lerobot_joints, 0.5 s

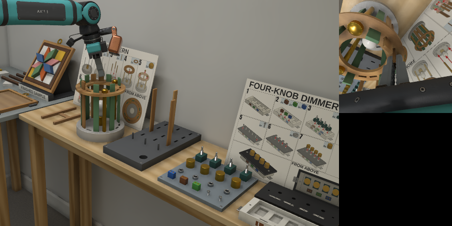R joints 11 4 91 -10 75 43, 717 -170 217, 15 -20 -97, 80 61 0, 5. Camera -409 -1043 619, 83 42 -36, 47 -88 7
{"j1.pos": 11.4, "j2.pos": 3.5, "j3.pos": 90.6, "j4.pos": -10.0, "j5.pos": 74.9, "j6.pos": 43.0, "grip.pos": 4}

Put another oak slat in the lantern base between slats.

{"j1.pos": 11.4, "j2.pos": 3.6, "j3.pos": 91.8, "j4.pos": -10.0, "j5.pos": 73.8, "j6.pos": 43.2, "grip.pos": 22}
